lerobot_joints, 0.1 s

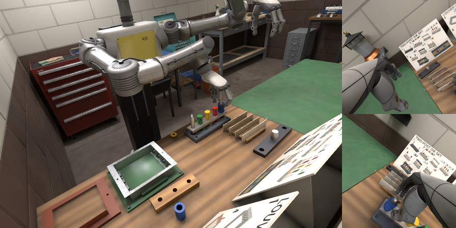R joints 83 20 -68 95 -133 89 -96, 569 136 109, 1 4 -100, 100 9 2, 44, tips 13 19 134, 26 80 135, 7 79 135, -11 44 66. L joints 65 75 -29 119 75 -96 54, 615 336 363, 0 0 -100, -100 0 0, 66, tips 12 -10 134, 25 -92 136, 6 -92 136, -11 -44 71. Torso joints 717. Base. Camera 1066 -433 534, -73 44 -53, 58 80 -13
{"right_j1.pos": 83.1, "right_j2.pos": 20.0, "right_j3.pos": -68.0, "right_j4.pos": 94.9, "right_j5.pos": -133.1, "right_j6.pos": 88.6, "right_j7.pos": -96.1, "right_grip.pos": 43, "right_thumb_x.pos": 13.5, "right_thumb_y.pos": 19.3, "right_thumb_z.pos": 133.8, "right_index_x.pos": 25.6, "right_index_y.pos": 80.3, "right_index_z.pos": 135.1, "right_middle_x.pos": 6.5, "right_middle_y.pos": 79.4, "right_middle_z.pos": 134.8, "right_ring_x.pos": -11.3, "right_ring_y.pos": 44.2, "right_ring_z.pos": 66.2, "left_j1.pos": 64.9, "left_j2.pos": 74.8, "left_j3.pos": -28.8, "left_j4.pos": 119.1, "left_j5.pos": 75.4, "left_j6.pos": -95.7, "left_j7.pos": 53.5, "left_grip.pos": 63, "left_thumb_x.pos": 11.9, "left_thumb_y.pos": -9.9, "left_thumb_z.pos": 134.1, "left_index_x.pos": 25.4, "left_index_y.pos": -91.8, "left_index_z.pos": 135.5, "left_middle_x.pos": 6.4, "left_middle_y.pos": -91.7, "left_middle_z.pos": 135.7, "left_ring_x.pos": -10.7, "left_ring_y.pos": -43.7, "left_ring_z.pos": 71.2, "t1.pos": 717.0, "forward.pos": 0.0, "left.pos": 0.0, "turn_left.pos": 0.0}

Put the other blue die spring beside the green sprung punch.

{"right_j1.pos": 82.9, "right_j2.pos": 25.5, "right_j3.pos": -67.3, "right_j4.pos": 98.0, "right_j5.pos": -131.1, "right_j6.pos": 87.9, "right_j7.pos": -97.6, "right_grip.pos": 44, "right_thumb_x.pos": 13.5, "right_thumb_y.pos": 20.3, "right_thumb_z.pos": 133.8, "right_index_x.pos": 25.6, "right_index_y.pos": 82.1, "right_index_z.pos": 135.0, "right_middle_x.pos": 6.5, "right_middle_y.pos": 81.7, "right_middle_z.pos": 134.7, "right_ring_x.pos": -11.3, "right_ring_y.pos": 43.6, "right_ring_z.pos": 70.3, "left_j1.pos": 65.0, "left_j2.pos": 74.8, "left_j3.pos": -28.9, "left_j4.pos": 119.1, "left_j5.pos": 75.4, "left_j6.pos": -95.8, "left_j7.pos": 53.5, "left_grip.pos": 63, "left_thumb_x.pos": 11.7, "left_thumb_y.pos": -9.7, "left_thumb_z.pos": 134.1, "left_index_x.pos": 25.1, "left_index_y.pos": -91.7, "left_index_z.pos": 135.5, "left_middle_x.pos": 6.4, "left_middle_y.pos": -91.8, "left_middle_z.pos": 135.7, "left_ring_x.pos": -10.7, "left_ring_y.pos": -43.9, "left_ring_z.pos": 71.0, "t1.pos": 716.9, "forward.pos": 0.0, "left.pos": 0.0, "turn_left.pos": 0.0}
